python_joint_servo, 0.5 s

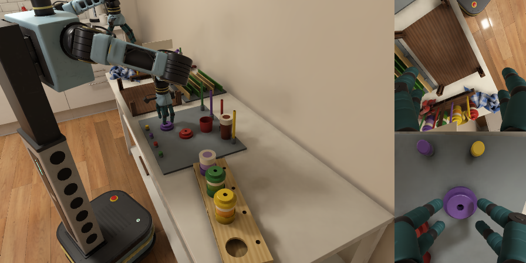R joints 65 54 -100 116 62 -70 0, 367 -190 65, 0 0 -100, 38 92 0, 46, tips 19 -31 131, 19 31 131, -19 31 131, -19 -31 131. L joints 87 51 -71 111 -88 107 -172, 443 199 347, 4 3 -100, -62 78 0, 112, tips 19 66 131, 19 -66 131, -19 -66 131, -19 66 131. Torso joints 753. Base. Camera -314 -1065 707, 59 59 -55, 68 -73 -5
right.servo_j([1.134, 0.946, -1.737, 2.023, 1.088, -1.230, 0.002])
right.gripper.move(0.046)
right.move_thumb(0.019, -0.031, 0.131)
right.move_index(0.019, 0.031, 0.131)
right.move_middle(-0.019, 0.031, 0.131)
right.move_ring(-0.019, -0.031, 0.131)
left.servo_j([1.522, 0.889, -1.240, 1.938, -1.544, 1.861, -3.001])
left.gripper.move(0.112)
left.move_thumb(0.019, 0.066, 0.131)
left.move_index(0.019, -0.066, 0.131)
left.move_middle(-0.019, -0.066, 0.131)
left.move_ring(-0.019, 0.066, 0.131)
torso.move(0.753)
base.move(0.000, 0.000, 0.000)

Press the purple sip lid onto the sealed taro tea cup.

right.servo_j([1.084, 0.912, -1.755, 1.954, 1.045, -1.177, -0.004])
right.gripper.move(0.034)
right.move_thumb(0.019, -0.024, 0.131)
right.move_index(0.019, 0.024, 0.131)
right.move_middle(-0.019, 0.024, 0.131)
right.move_ring(-0.019, -0.025, 0.131)
